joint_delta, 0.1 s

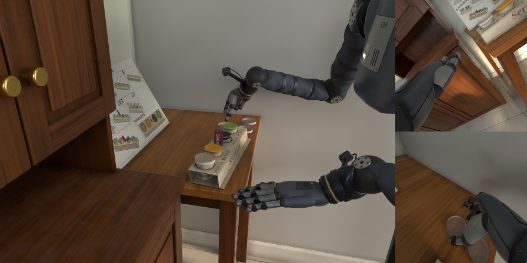R joints 1 34 -10 114 -6 -92 105, 487 -390 858, 39 7 -92, 16 -99 -1, 49, tips 15 3 124, 15 90 126, 6 44 74, -10 40 66, -21 39 59. L joints -22 56 -43 137 -35 -56 77, 320 199 828, 31 -3 -95, -95 11 -31, 31, tips 55 -104 74, 27 -144 97, 4 -155 100, -18 -145 97, -40 -123 85. Torso joints 739. Base. Camera 394 803 1302, 16 -90 -40, -99 -17 -1

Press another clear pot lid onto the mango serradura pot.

R497500502495498505502501t500500500i500500500m500500499r500500500l501500499 L500500500500500500500501t500500500i500500500m500500500r499500500l500501501 B500500500
